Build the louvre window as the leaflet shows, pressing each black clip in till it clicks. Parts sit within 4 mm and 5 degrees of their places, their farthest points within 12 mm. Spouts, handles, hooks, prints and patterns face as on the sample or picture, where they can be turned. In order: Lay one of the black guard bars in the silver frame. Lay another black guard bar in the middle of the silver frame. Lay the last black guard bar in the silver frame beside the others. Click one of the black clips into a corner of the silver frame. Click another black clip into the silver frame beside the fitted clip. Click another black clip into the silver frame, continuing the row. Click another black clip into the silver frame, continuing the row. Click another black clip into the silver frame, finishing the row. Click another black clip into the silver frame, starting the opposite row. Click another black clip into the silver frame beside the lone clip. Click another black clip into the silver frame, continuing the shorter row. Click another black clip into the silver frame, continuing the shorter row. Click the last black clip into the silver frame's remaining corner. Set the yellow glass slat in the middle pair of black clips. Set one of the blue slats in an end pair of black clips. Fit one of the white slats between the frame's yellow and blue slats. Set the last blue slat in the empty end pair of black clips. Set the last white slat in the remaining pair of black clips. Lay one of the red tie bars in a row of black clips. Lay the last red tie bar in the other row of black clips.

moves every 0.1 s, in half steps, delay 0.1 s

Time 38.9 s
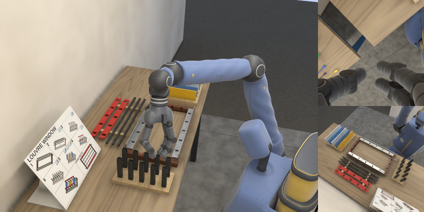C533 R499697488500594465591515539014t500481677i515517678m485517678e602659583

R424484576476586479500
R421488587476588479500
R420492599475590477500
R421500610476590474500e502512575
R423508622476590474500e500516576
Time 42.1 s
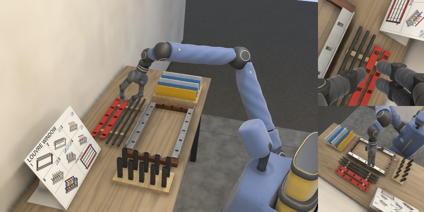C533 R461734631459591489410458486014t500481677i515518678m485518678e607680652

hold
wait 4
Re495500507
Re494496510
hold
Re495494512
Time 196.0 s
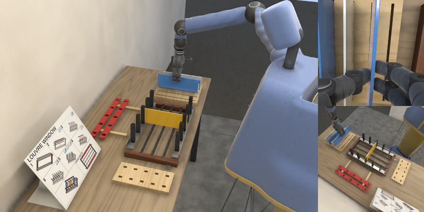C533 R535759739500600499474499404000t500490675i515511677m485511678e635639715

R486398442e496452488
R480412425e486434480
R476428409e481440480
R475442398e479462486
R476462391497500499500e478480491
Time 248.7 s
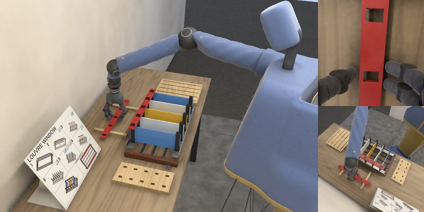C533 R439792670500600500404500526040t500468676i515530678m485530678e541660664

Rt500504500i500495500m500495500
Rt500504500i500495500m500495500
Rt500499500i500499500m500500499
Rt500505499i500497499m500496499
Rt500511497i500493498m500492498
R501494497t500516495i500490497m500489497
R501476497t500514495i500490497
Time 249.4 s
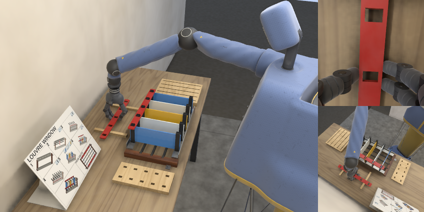C533 R439792670500600500403500526032t500471677i515526678m485526678e541660664

R501450497t500515495i500488496m500488496
R505418497
R511396495e508436503
R522388491
R534392487
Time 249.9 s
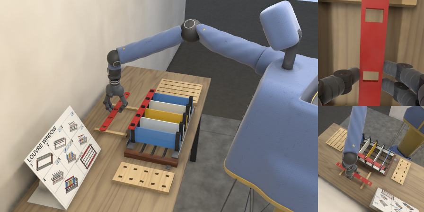C533 R440778669499600500403499526031t500473676i515526678m485526678e544650667

R552404483
R567414477e550438537
R582430472e557446543
R592444465e564456546
R600462463e567470549
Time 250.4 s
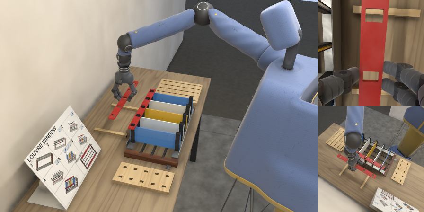C533 R456754664499600500404499526031t500473676i515526678m485526678e558631677

R603474464e566478547
R604484463e566486545
R606490462e564490542
R606492462e562492538
R606490462e561496536
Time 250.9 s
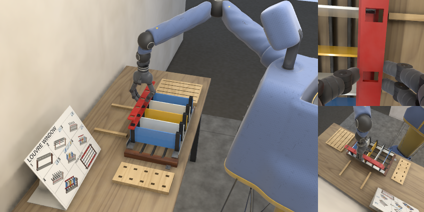C533 R483748655499600500404499526031t500473676i515526678m485526678e578624690

R607492459e563496535
R605492460e561496532
R606492462498500496500e559496528
R606492462e558498527
R604496463e558502527
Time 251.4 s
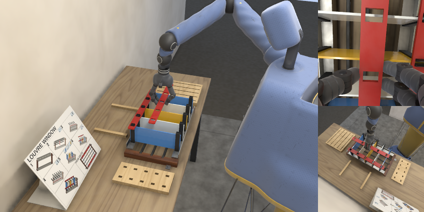C533 R511746645499600500404499526031t500473676i515526678m485526678e595621698

R600498463e555502524
R588500466e546504519
R575504471e538508517
R564512476e530514516
R556522478e523518515
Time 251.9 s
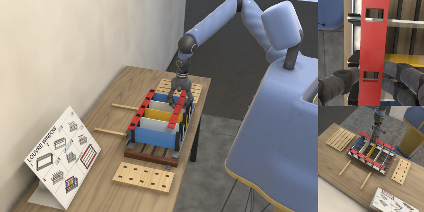C533 R534747637499600500404499526031t500473676i515526678m485526678e608620703

R539530485e513522513
R521532489
R506520495
hold
hold
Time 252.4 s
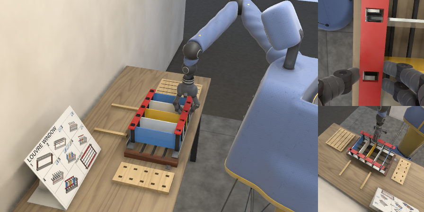C533 R541754635500600499404500526031t500473676i515526678m485526678e609625705

hold
hold
R500502496
R500508496501500502500
R500512496
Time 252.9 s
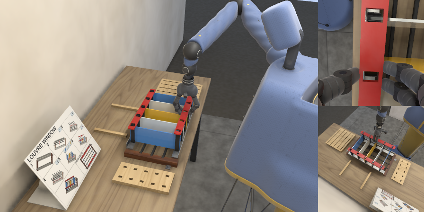C533 R541754635500600499404500526031t500473676i515526678m485526678e609625706

R501512497
R501512497
R501512497
R501510497
R501508497
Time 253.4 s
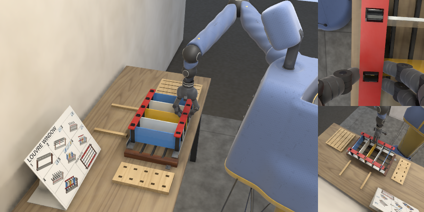C533 R541758635500600500404500526031t500473676i515526678m485526678e608628706

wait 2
Rt500511497i500491498m500491498
R501496497t500504499i500497499m500497499
Rt500499500i500501500m500501500
R501492497t500498500i500502500m500502500
R501480497t500497500i500503500m500503500
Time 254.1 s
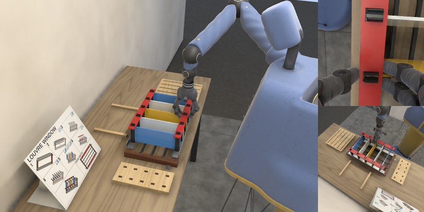C533 R541759635500600500404500526033t500471677i515527678m485527678e608629706

R500464496t500496500i500504500m500504500e515476499
R500442496t500489500i500512500m500512500e521462496
R500426496t500481500i500519500m500519500e527454495
R501418497t500476500i500525500m500524500e532452493
R501418497t500474500i500527500m500527500e532454493
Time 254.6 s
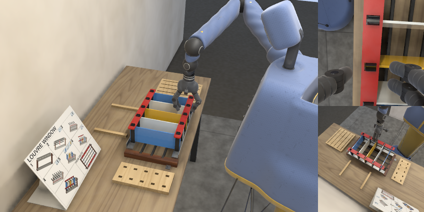C533 R541747635499600500404499526065t500455677i515542678m485543678e611621705

R499418498e532456493
R499424498e529458492
R501442497
R500460496
R501480497
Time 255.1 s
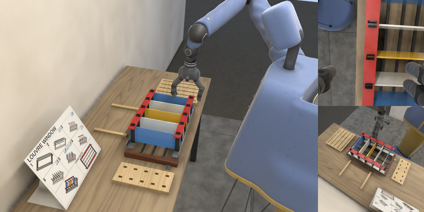C533 R541729635499600500404499526109t500433677i515565678m485565678e618609702

R499492498
hold
hold
hold
hold
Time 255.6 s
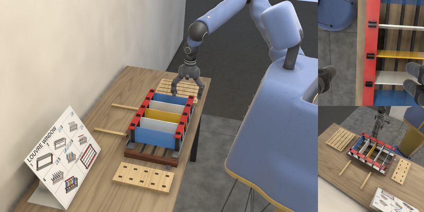C533 R541727635500600500404500526110t500433677i515565678m485565678e619608702

R500498496
hold
R500498496
hold
hold
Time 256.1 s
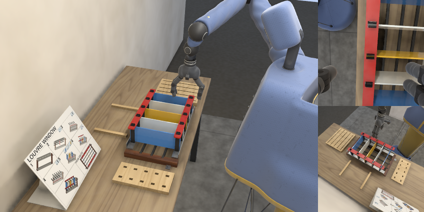C533 R540727635500600500404500526110t500433677i515565678m485565678e619608702

done
